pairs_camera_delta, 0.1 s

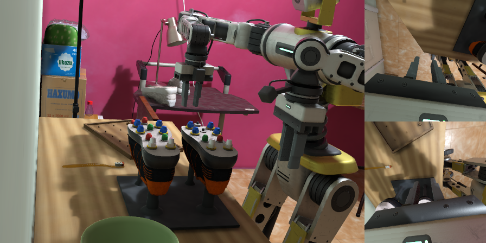R 24 -59 1430, -12 95 28, 90 -1 43, 29. L 211 74 908, -12 95 29, -26 -31 92, 30. Base. Camera 1350, 12 -95 -28

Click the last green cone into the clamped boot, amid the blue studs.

R: position x=-18 y=+14 z=+58 rotation rx=-2.0 ry=+16.7 rz=+5.1 | L: position x=+0 y=+0 z=+0 rotation rx=-0.1 ry=+0.0 rz=+0.0 | base forward=+0 left=+0 turn_left=+0.0
